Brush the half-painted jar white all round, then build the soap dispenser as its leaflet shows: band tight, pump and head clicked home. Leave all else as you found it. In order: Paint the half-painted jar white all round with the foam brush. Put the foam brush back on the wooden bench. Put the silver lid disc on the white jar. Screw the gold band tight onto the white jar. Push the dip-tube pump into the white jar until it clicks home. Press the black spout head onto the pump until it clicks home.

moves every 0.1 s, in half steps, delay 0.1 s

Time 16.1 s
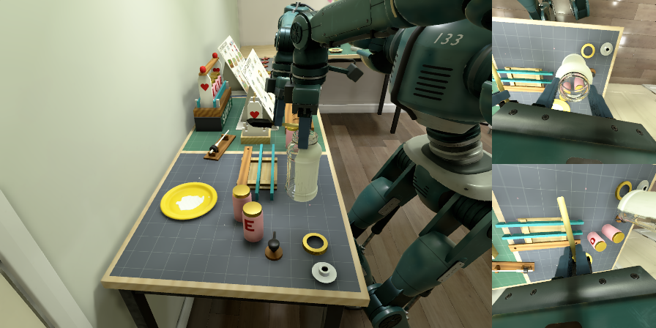C533 R514581432483596476507477403009e542528519 L527574388500600500500500400054e560498324

R460436489486536498500 L500498500500394500500e514468520
R460436489485536496500 L499498498500396500500
R460434489483536497500 L499498498500402500500
R459432487482534495500 L500498500500436500500
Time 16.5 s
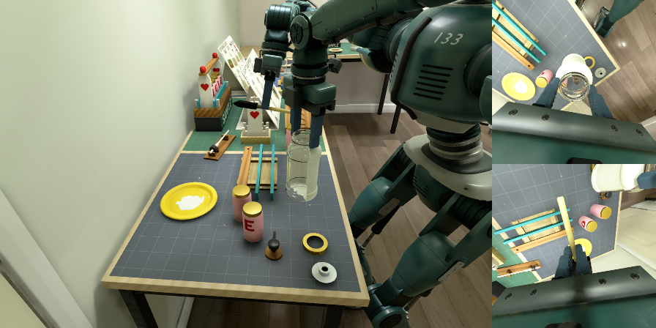C533 R506567429479593470481466408009e541524518 L527574388500600500568500426054e563492328

R459434487482534495500
R459440487482534495500 L500498500
R459450490482534495500 L500498500500500500500
R459464490481534494500
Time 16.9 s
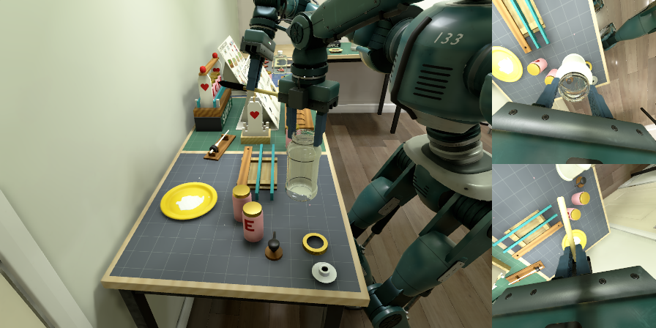C533 R499556427475590465461458418009e540521515 L527574388500600500575500434054e563491329

R459480490481534494500e497492492 L500498500
R458500488480532492500
R456516487480532492500
R456534487479532490500
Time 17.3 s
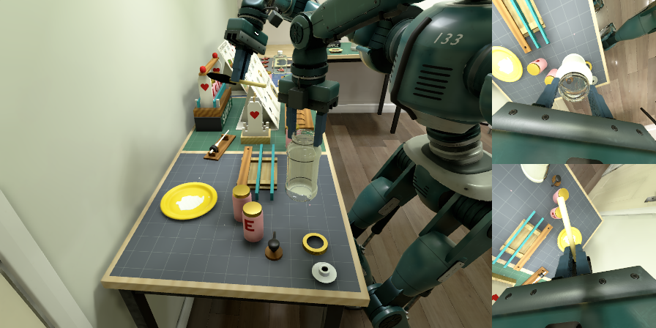C533 R490552424471587459441450437009e539521513 L527574388500600500575500434054e563491329

R458546488479532490500
R458556488479530490500
R458560488479530490500
R456562489479532490500
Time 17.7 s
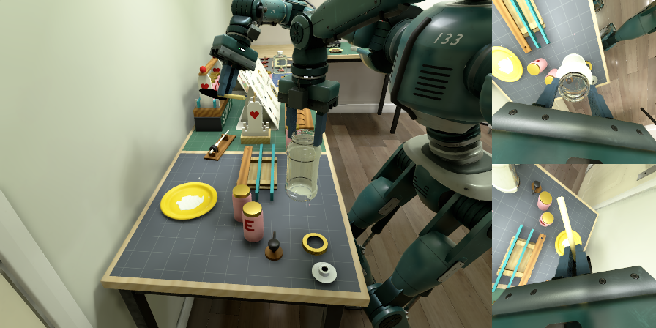C533 R481562421468582453425448460009e537527512 L527574388500600500575500434054e563491329

R456562489479532490500
R456562489479530490500
R458560488478528489500
R458560488478528489500e490528485
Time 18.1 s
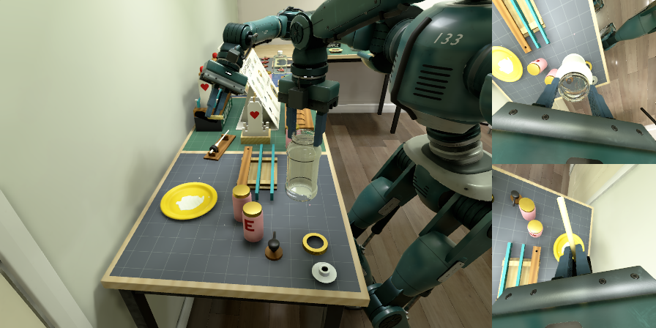C533 R471575419463577448415450486009e534535510 L527574388500600500575500434054e563491329

R456560489476530487500 Le501496502
R458560488476528487500e488536479 Le501492502
R458560488475526486500
R458564488475526486500
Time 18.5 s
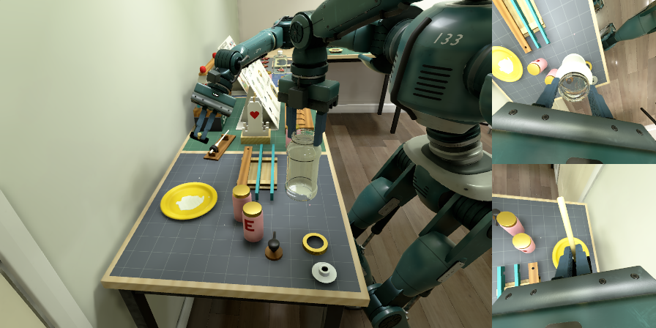C533 R461590416460571443409461515009e532542506 L527574388500600500575500434054e563491329

R455560488475526486500
R458560488475526486500
R456562489475526486500
R456560489475526486500
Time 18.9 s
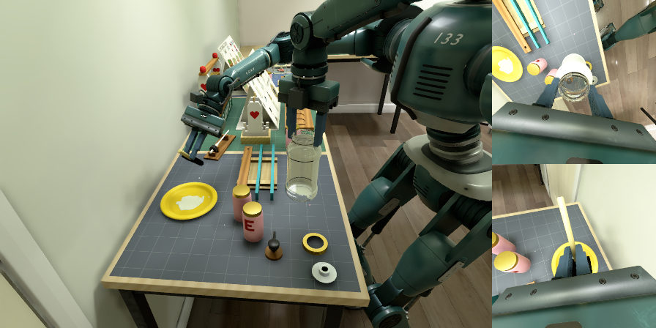C533 R452602413456565438411476538009e530552499 L527574388500600500575500434054e563491329

R458560488475524486500
R460556489475524486500
R462552490478522486500
R470540492483516490500
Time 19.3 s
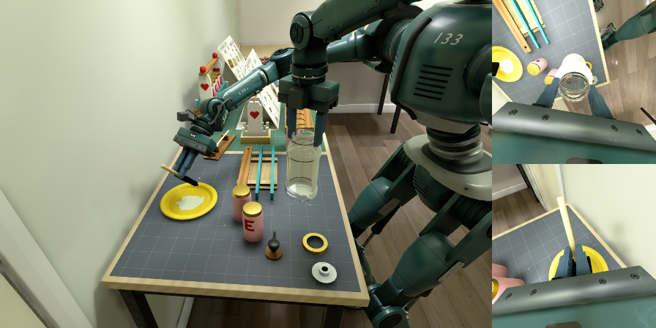C533 R443614411452559435417494556009e529564490 L527574388500600500575500434054e563491329

R482526495490510492500
R492512499496506498500
hold
hold
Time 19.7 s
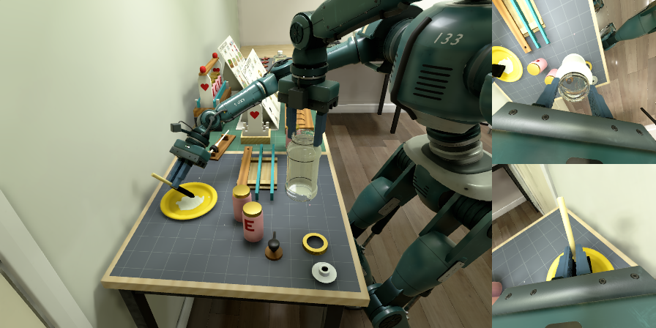C533 R441618410451558435420500560009e529567486 L527574388500600500575500434054e563491329

R500498500500500500500
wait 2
R500502500
R500506500
R500510500
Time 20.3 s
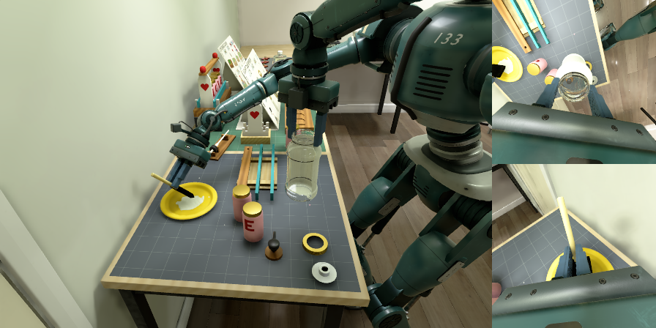C533 R440618410451558435420500560009e529567485 L527574388500600500575500434054e563491329

R500510500
R502510499
R502510499
R500510500
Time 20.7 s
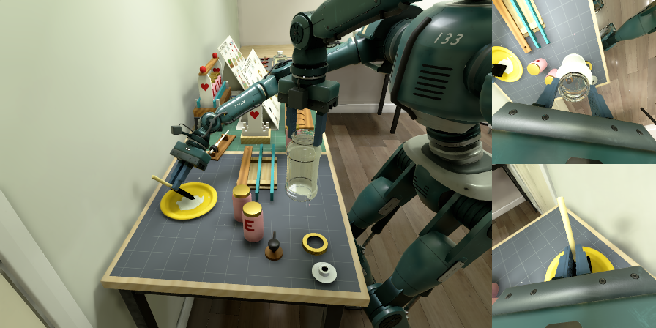C533 R441621410451558435420500560009e530568485 L527574388500600500575500434054e563491329

R498508501
R500508500
R500508500
R500510500
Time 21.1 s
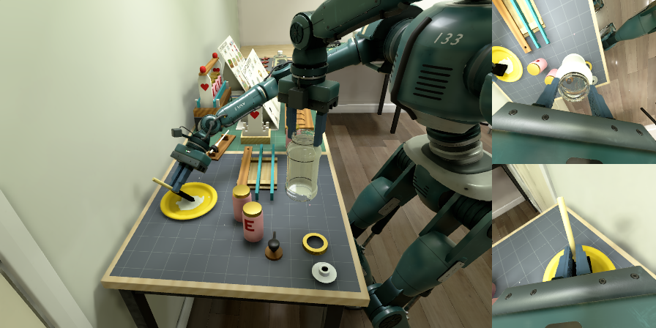C533 R440622410451558435420500560009e530570483 L527574388500600500575500434054e563491329

R500510500
R500500500
hold
hold
